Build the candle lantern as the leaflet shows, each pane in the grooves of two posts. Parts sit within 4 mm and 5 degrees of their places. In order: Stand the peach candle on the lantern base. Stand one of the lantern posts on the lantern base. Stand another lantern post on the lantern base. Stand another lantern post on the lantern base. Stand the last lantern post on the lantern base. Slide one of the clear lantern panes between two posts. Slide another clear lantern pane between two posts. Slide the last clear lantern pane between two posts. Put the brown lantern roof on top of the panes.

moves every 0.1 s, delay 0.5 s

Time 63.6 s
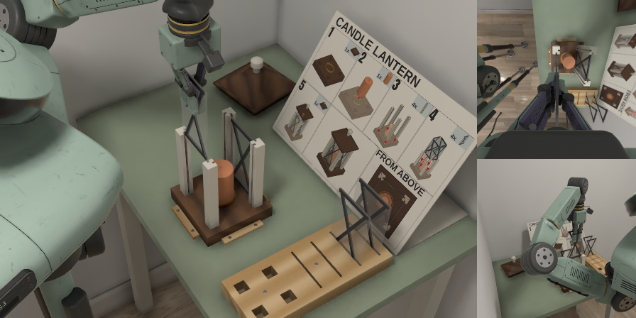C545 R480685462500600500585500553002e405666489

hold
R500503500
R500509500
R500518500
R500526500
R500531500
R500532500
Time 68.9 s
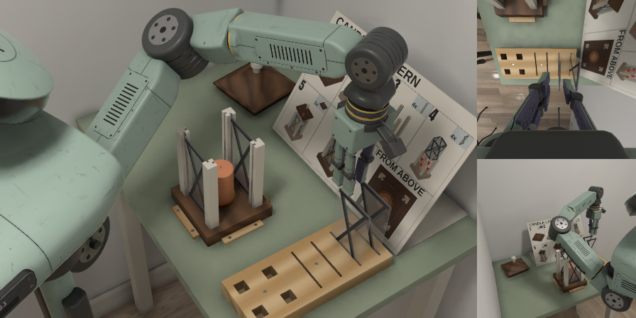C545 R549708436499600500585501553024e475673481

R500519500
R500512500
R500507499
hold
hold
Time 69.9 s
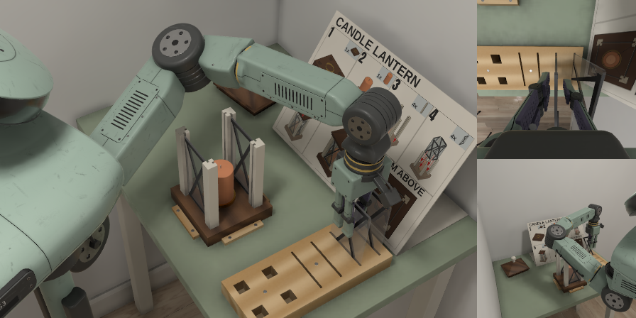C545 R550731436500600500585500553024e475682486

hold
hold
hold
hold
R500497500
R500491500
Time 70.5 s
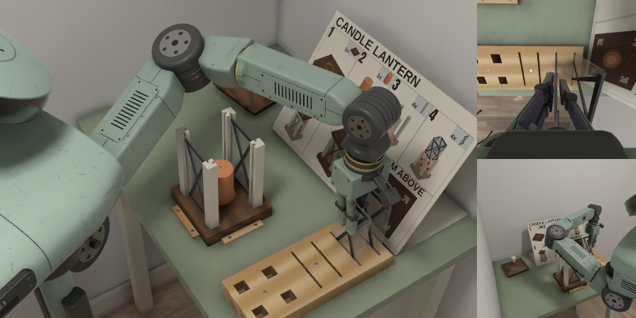C545 R550732436500600500585500553006e475682486

R500483500
R500476500
R497467501501502500500
R493455503501505500500
R485451506500511500500
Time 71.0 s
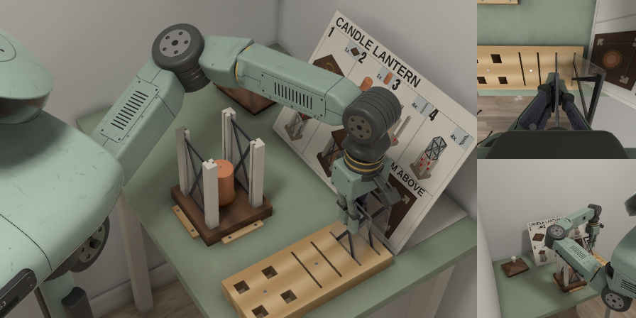C545 R550731436500600500585500553002e475682486

R476452510500518500500
R469456514500524500500
R466458514500526501500
R466459514500526501500
R466458514501526501500e479488502
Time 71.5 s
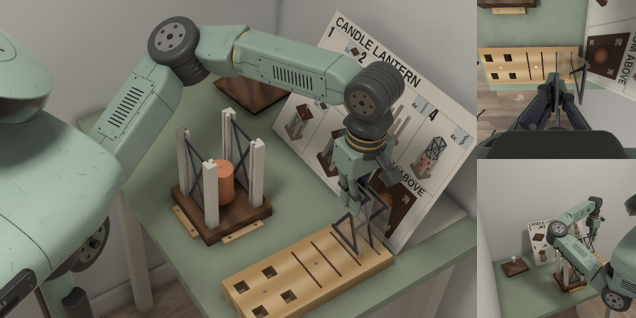C545 R548714437501600500587499549002e472674484

R466461515501527501500e470481500
R466469515501530501500e464478499
R466480515500532501500e462483501
R468492513500532501500e465492504
R470498513500532501500e468497506
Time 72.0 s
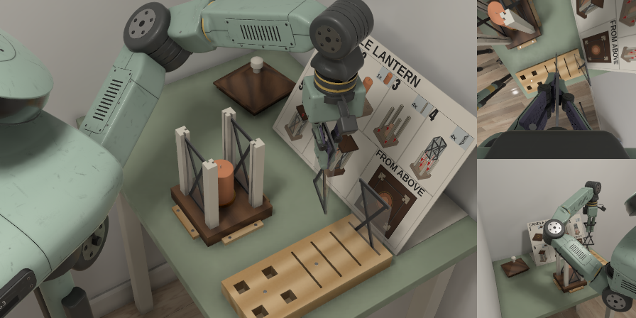C545 R532692443501600500600499509002e461669487

R471500512500533501500e469500507
R471500512500533501500e468500506
R472501512500531500500e468501504
R474501511500526500500e471502503
R479503509500517501500e478504503
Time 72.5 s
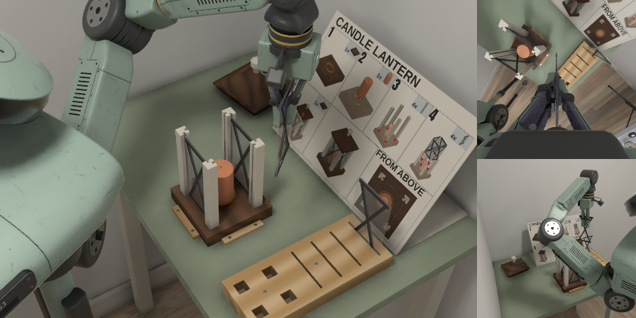C545 R516680450501600500593499462002e447663488

R486504506500509501500e486504503
R492504504
R496502502
R498501501
hold
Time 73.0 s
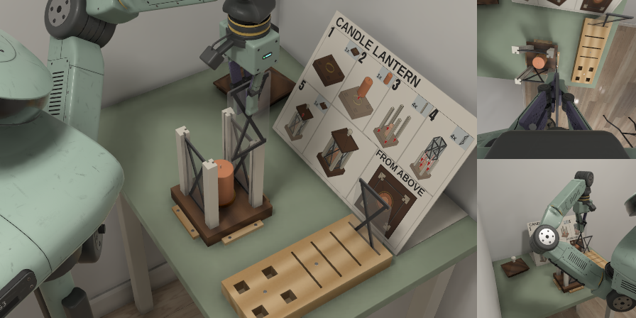C545 R501681456501600500557499418002e428664491

hold
hold
hold
R500501500
R500503501
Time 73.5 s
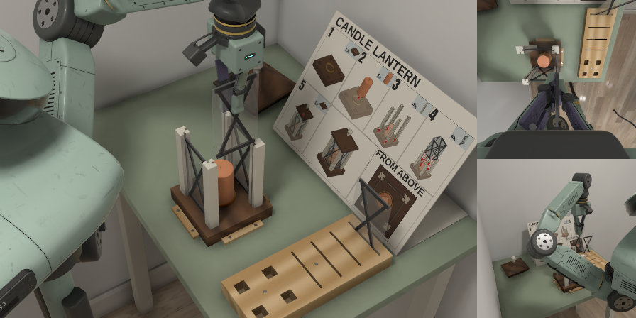C545 R497682458500600500553500415002e426665492

R500504501
R500504501
R500504500
R500504500
R500505500
R500505500
R500505500
hold
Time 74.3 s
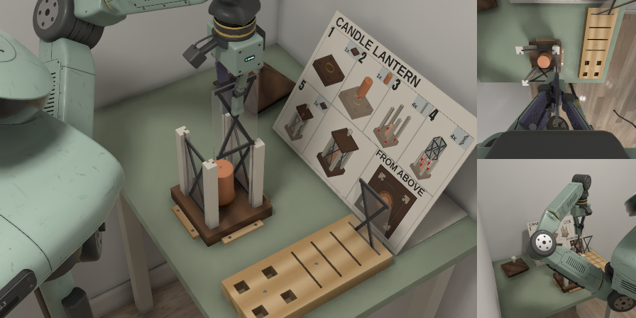C545 R498684458500600500553500415002e426666492

hold
hold
R500506500
R500513500
R499523500
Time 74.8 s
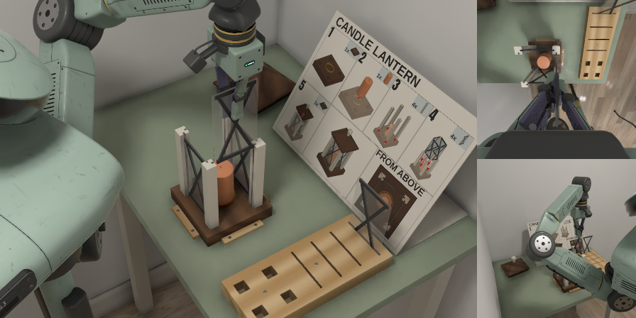C545 R497686458500600500553500415002e425667493

R499528500e494511506
R500531500e493512507
R500532500e495513507
R500532500
R499532500
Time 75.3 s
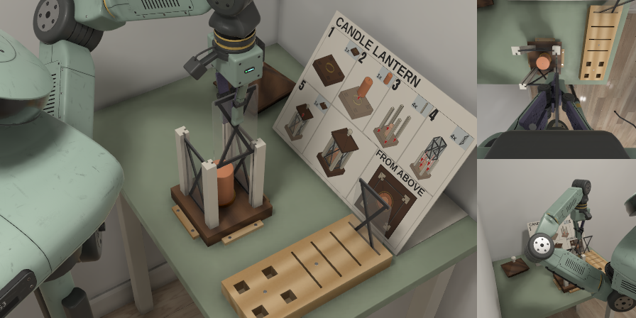C545 R497691458500600500553500415002e425670494

R500531501
R500531500
R500530500
R499526500
R499523500e496509503
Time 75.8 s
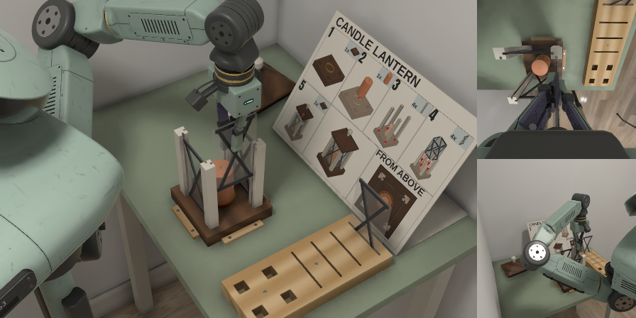C545 R497708458500600500553500415002e422677498

R500517500e497504501
R500511500
R500507500
hold
hold
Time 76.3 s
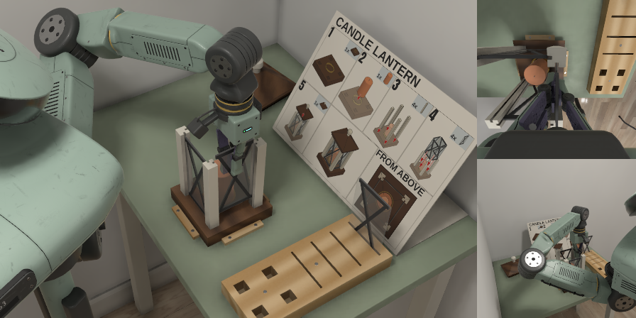C545 R497721458500600500553500415002e421683501

hold
R500500500500500500518
hold
hold
hold
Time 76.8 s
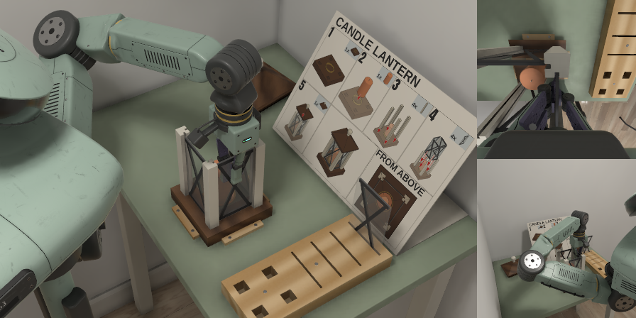C545 R497726458500600500553500415002e420685501

hold
hold
R500495500
R500487500
R500476500
R500466500
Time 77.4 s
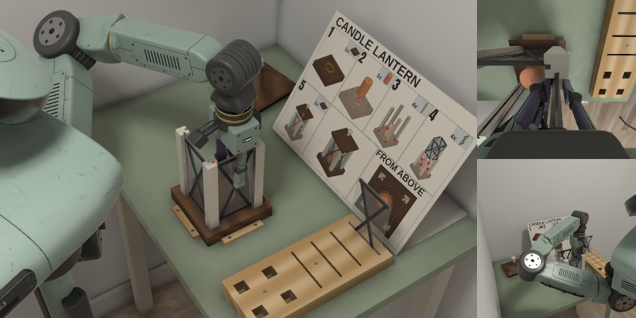C545 R497726458500600500553500415024e420685501

R500462500
R500463500
R507468498500495500500
R520472495500486500500e515470485
R532481492500477501500e528474486
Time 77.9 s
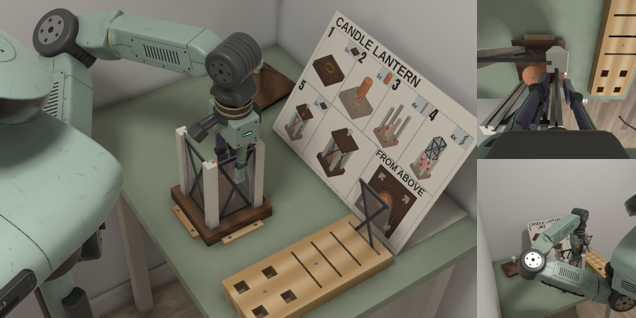C545 R497721458500600500553500415024e421683501

R541491490500471500500e539484490
R543500489500469500500e544496495
R545502488501467499500e547501495
R544502488501467499500e546503493
R544503488500468499500e545506492
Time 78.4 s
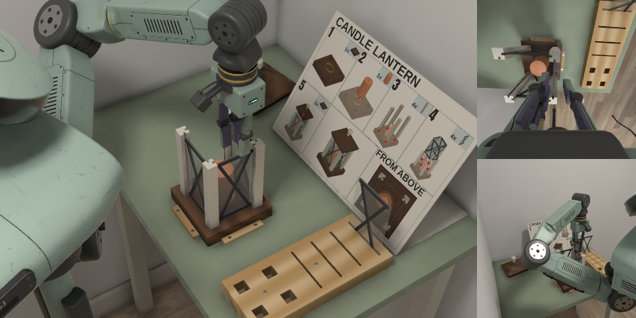C545 R502702457500600500564500423024e428670494

R545503489500467499500e543502488
R544503488500468499500e542504486
R544502488500467499500e539501483
R545503488500467499500e538500479
R545505489500467499500e539505480
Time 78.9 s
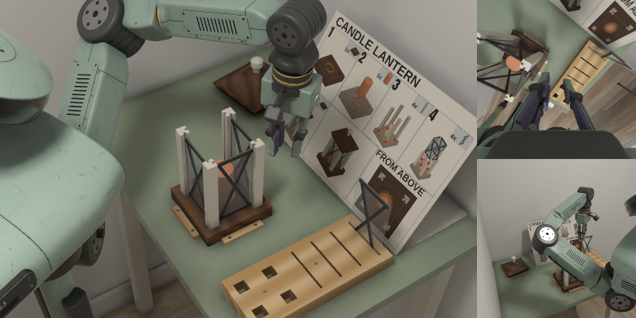C545 R524701451500600500595500468024e451669491

R543509489500468499500e538508480
R535517491500474499500
R521528494501485499500
R508535498501494499500
R502539500
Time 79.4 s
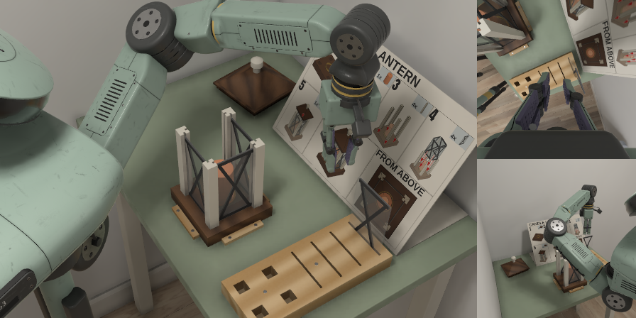C545 R547702445499600500597501525024e472670482

R501537501
R500533500
R500529500
R500524501
R500517500
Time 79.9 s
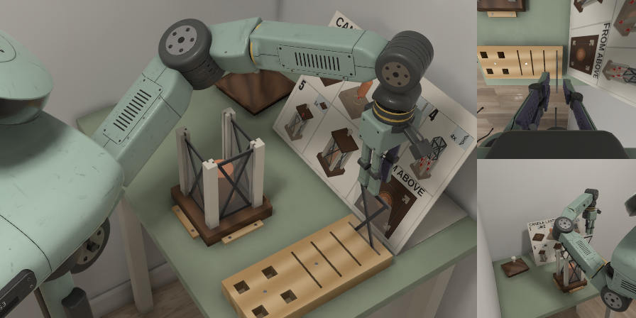C545 R559714442500600500585500553024e480676480

R500511500
R500506500
hold
hold
hold
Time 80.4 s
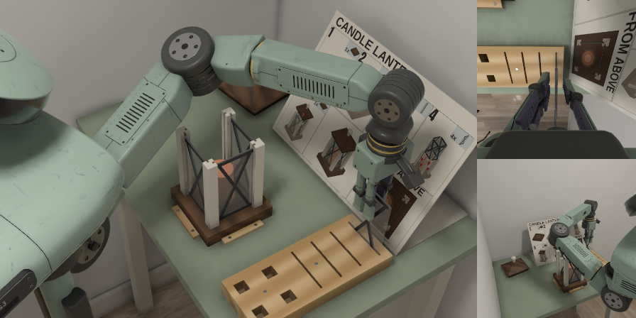C545 R559729442500600500585500553024e480682483

R500500499500500500476
hold
hold
hold
hold
hold
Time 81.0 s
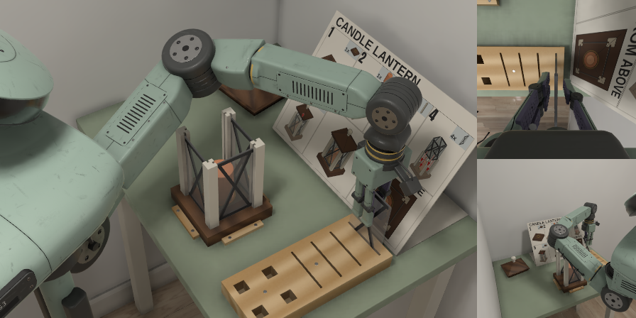C545 R559732442500600500585500553024e480683484

hold
hold
R500497500
R500491500
R500483500
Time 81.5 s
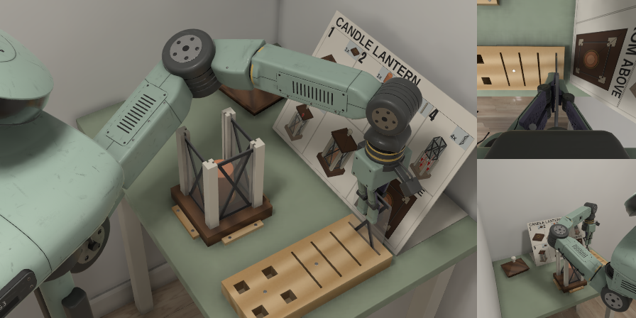C545 R559732442500600500585500553002e480683484

R500477500
R496467502500502500500
R491453505500506500500
R481447509500512500500
R471449514500520501500
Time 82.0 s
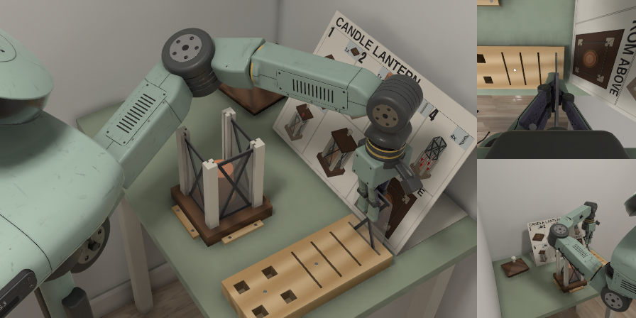C545 R559728442500600500585500553002e479681483

R464456518500524501500
R462458519500526501500
R461457520500527501500
R461458519500527501500e472487506
R458463521501528501500e462480504
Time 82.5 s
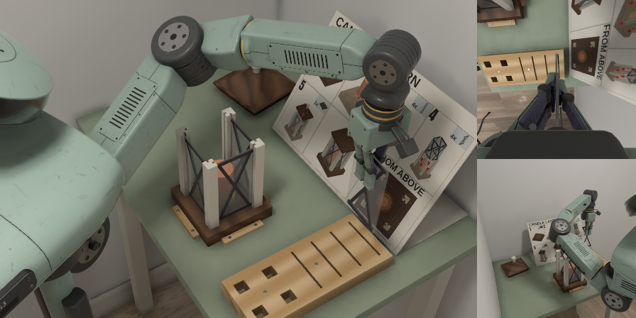C545 R552706445501600500592499539002e474673482

R453471523501530501500e451478504
R450483525500531501500e446485507
R447493527500532501500e442494510
R446499528500532501500e442500509
R445501528500532501500e441501505
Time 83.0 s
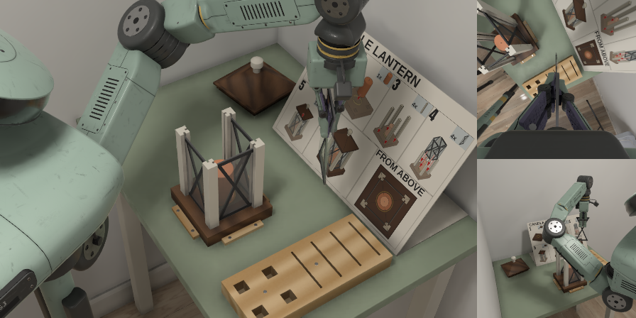C545 R532685455501600500600499493002e458666486

R445501527500532501500e440501500
R445500527500532501500e440500495
R455502523500526501500e451501492
R467504517500517502500e464503494
R480506510500508502500e480504497
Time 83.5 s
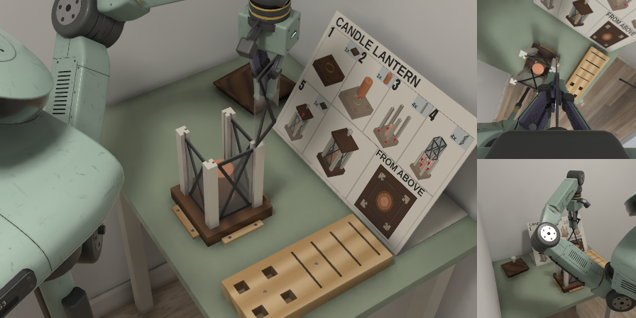C545 R506680468501600500581499441002e429663490

R490504505
R495502503
hold
R500501500
hold
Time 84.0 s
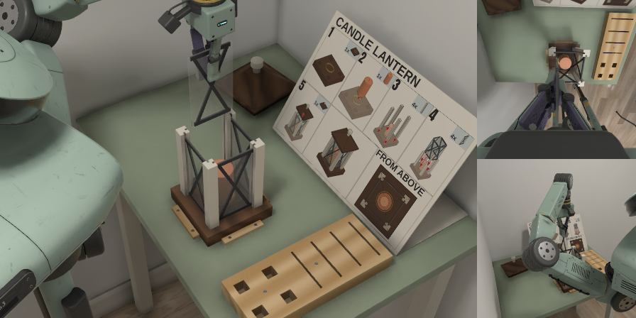C545 R485682478500600500553500415002e407664488

hold
hold
hold
R501502501
R501504501
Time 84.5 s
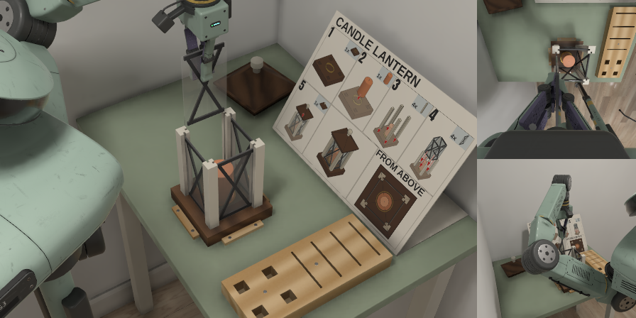C545 R484682479500600500553500415002e406665488

R501505501
R500504500
R500504500
R500505500
R500506500
R500505500
hold
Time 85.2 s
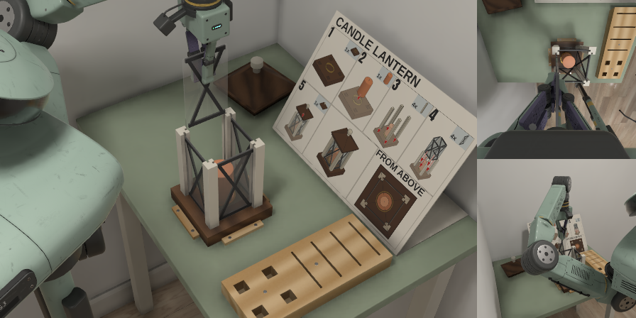C545 R485684479500600500553500415002e406666488

hold
hold
R500506500
R500514500
R500523500e492510504
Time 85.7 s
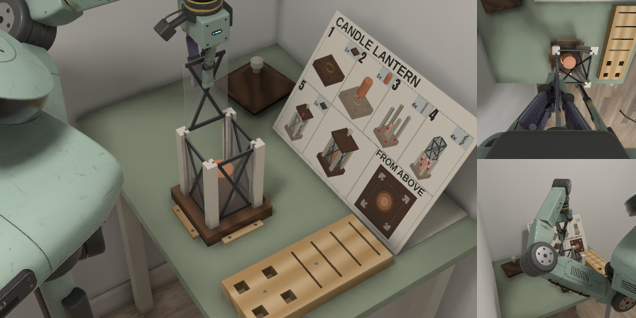C545 R484686479500600500553500415002e405667489

R499528500e491512505
R499531500500500499500e491514506
R500532500e492515506
R500532500
R500532500
R500532501
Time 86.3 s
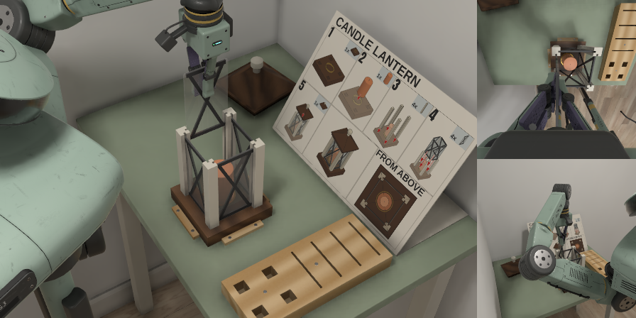C545 R484695479499600500553500415002e403670491

R500531500
R500529500e495512504
R500526500e496510503
R500521500e497508502
R500518500
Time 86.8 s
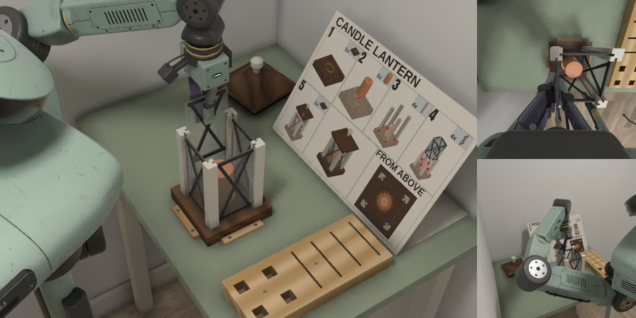C545 R484711479500600500553500415002e400678494

R500512500
R500507500
hold
hold
hold
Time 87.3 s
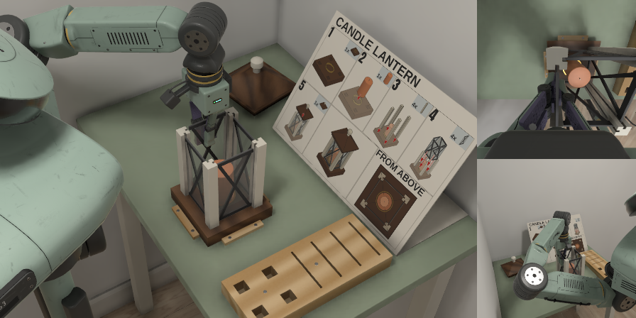C545 R484724479500600500553500415002e398684496

R500500500500500500540
R500500500500500500540
R500500500500500500540
R500500500500500500540
R500500500500500500540
hold
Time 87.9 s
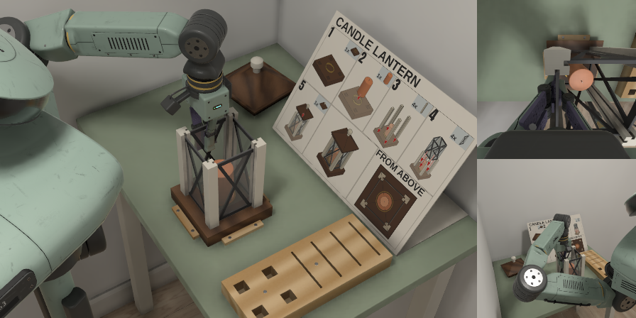C545 R484726479500600500553500415002e398685496

hold
hold
hold
hold
R500496500
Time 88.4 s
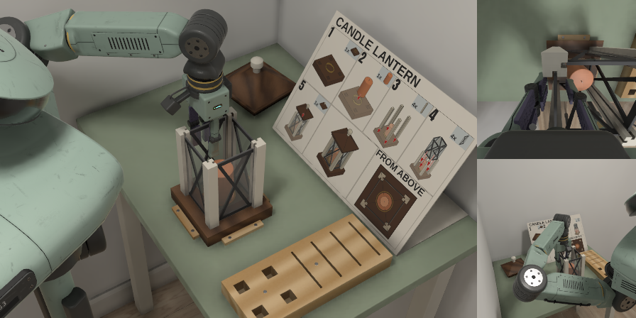C545 R484726479500600500553500415042e398685496

R500487500
R500476500
R500466500
R500463500
R500463500e505481493
R503468509500498500500
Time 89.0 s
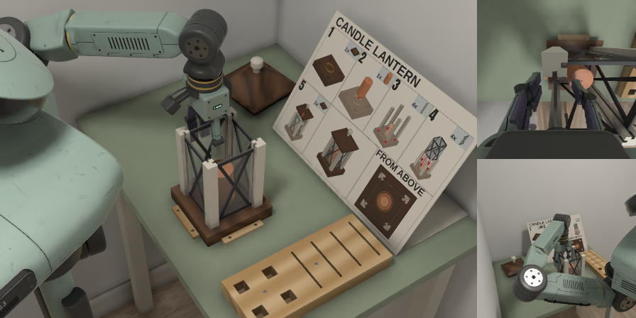C545 R484725479500600500553500415056e398684496

R508473524500493500500
R513484540500488500500
R516496550500484500500
R517506554500483500500e515498503
R517512556501483500500
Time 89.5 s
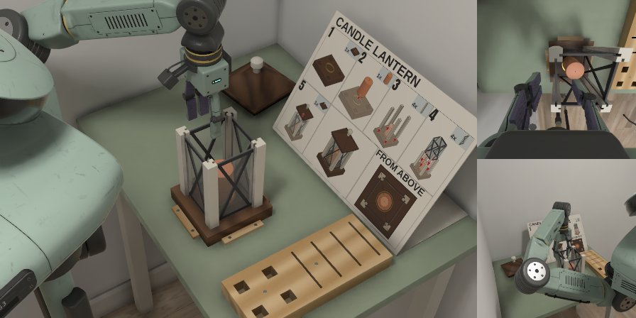C545 R484708479500600500553500415056e400676493

R517516554501484500500
R517519553501484500500
R517522554501483500500
R517522554502483500500
R517522553502484499500
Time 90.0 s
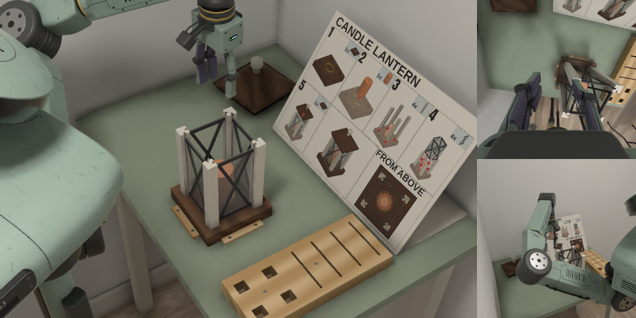C545 R491703499500600499569499428056e406674494

R517522552501484499500
R517522552501484500500
R517521552502484500500
R515520547502485500500
R512517539502488499500
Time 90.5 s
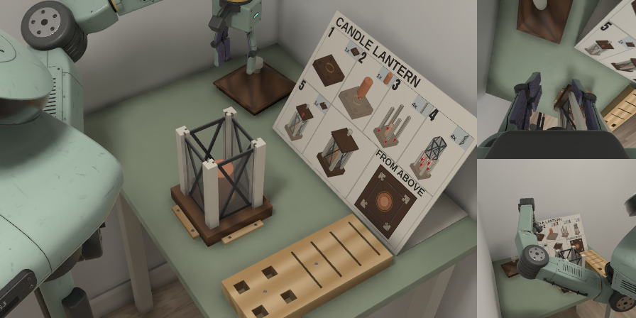C545 R500713529500600499588500453056e421679499

R510513529502491500500
R507509519501494500500
R504505511
hold
hold
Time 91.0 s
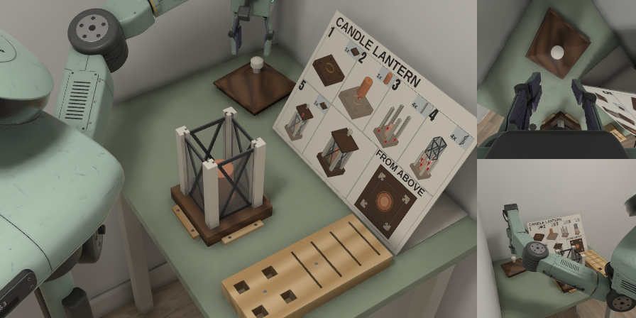C545 R508723554500600499598500479056e440686501

hold
R501506501
R501513501
R500521501
R500525501
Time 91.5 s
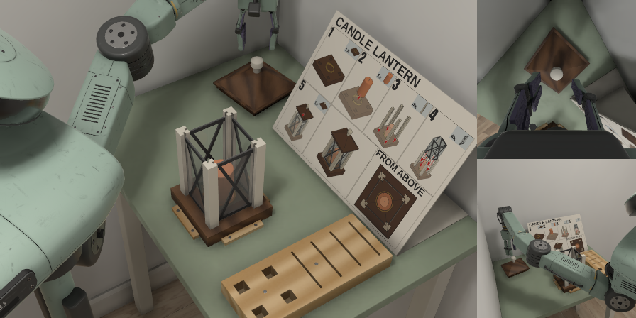C545 R510726561500600499599499485056e447688501

R500525501
R501522501
R500516501
R500510500
hold
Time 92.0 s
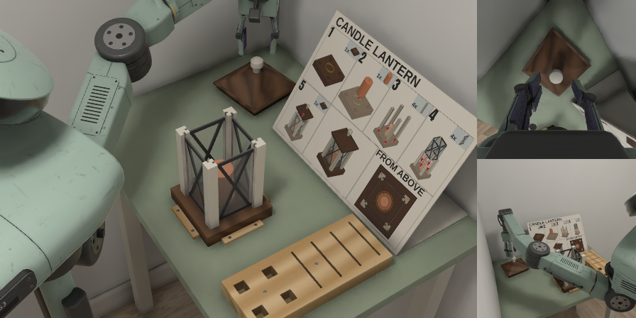C545 R510732561500600500599500485056e444691502

R500502500
hold
hold
R500499500500500500460
R500499500500500500460
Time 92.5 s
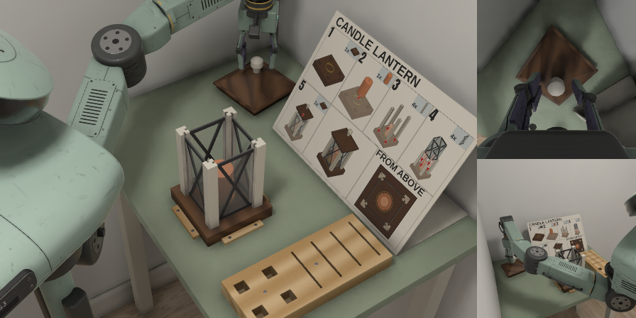C545 R510741562500600500599500485056e442694503

R500500500500500500460
R500500500500500500460
R500500500500500500460
R500500500500500500466
hold
hold
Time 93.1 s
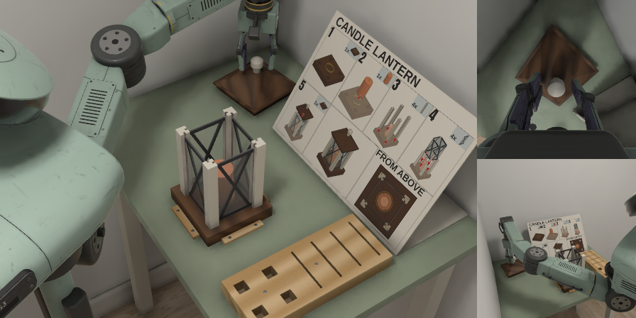C545 R510741562500600500599500485050e443694503

R500499500
R500494500
R500486499
R499467494
R497450488
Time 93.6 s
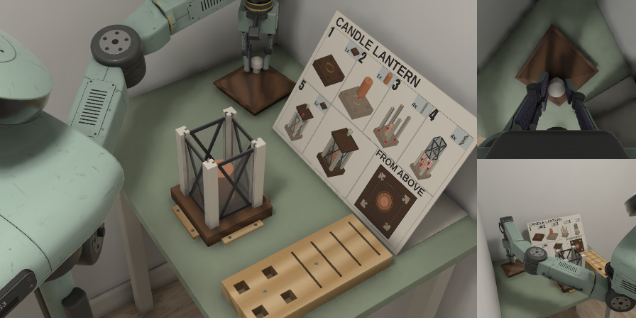C545 R510741562500600500599500485029e443694503

R496440484
R496440484500501500500
R497442484
R496443482500501500500
R495447474500501500500
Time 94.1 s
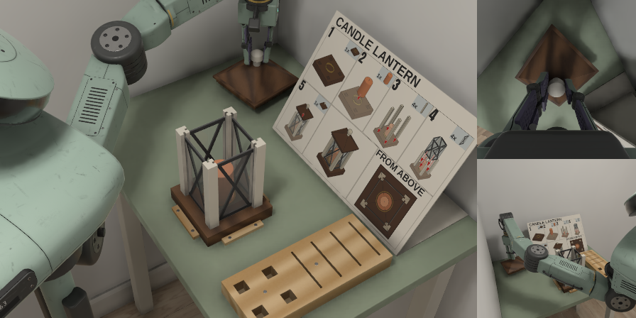C545 R510729559501600500599499485029e443689502

R492455466500502500500
R490464456500503501500
R489474448500503501500e464479492
R488482445499503500500e463483492
R488487445499503500500e465486492
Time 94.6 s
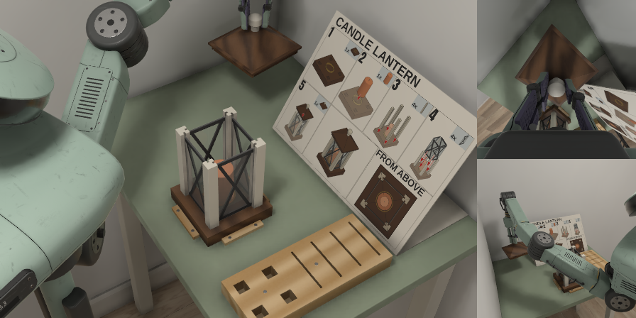C545 R508700550501600500599499484029e444675496

R489492448
R490496449499502500500
R490498451498503500500
R489499451498503500500
R489500452499503500500
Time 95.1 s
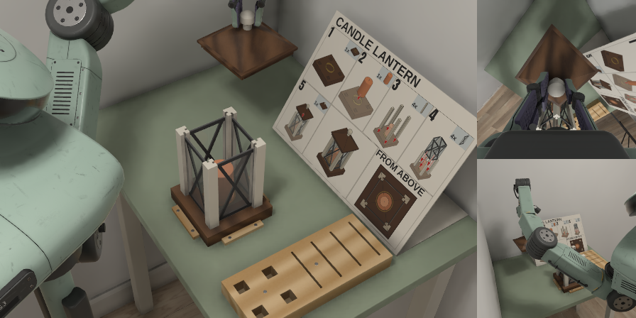C545 R502687525501600501598500479029e427665491

R490501452e485500497
R490500452499502500500e489501498
R490500451499503501500
R490500453499503501500
R491501455499502500500e495500499
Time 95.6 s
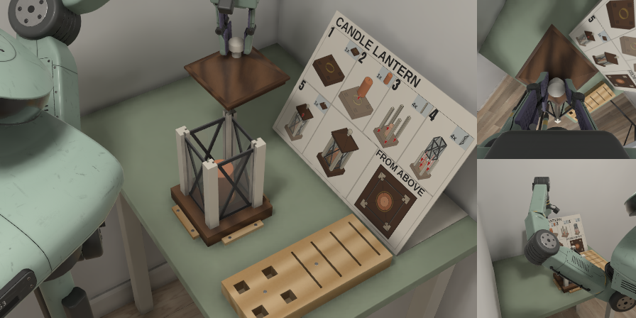C545 R497686499501600501597499475029e415662488

R493504465e500508506
R495507476499501500500e505514512
R498508488
R500506495499501500500
R500503499
